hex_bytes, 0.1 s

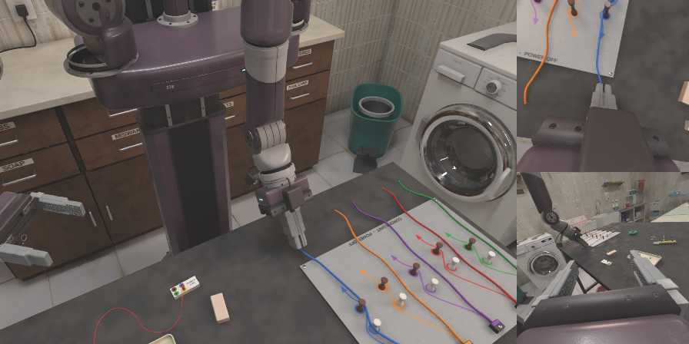R -328 481 400, 99 7 -16, -16 2 -99, 94. L 78 582 463, 29 84 -46, -84 0 -54, 3. Base. Camera 1475, 0 66 75, 100 0 0

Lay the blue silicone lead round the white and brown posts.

8008008008008008000007E484984380C8077DDFFF800800800
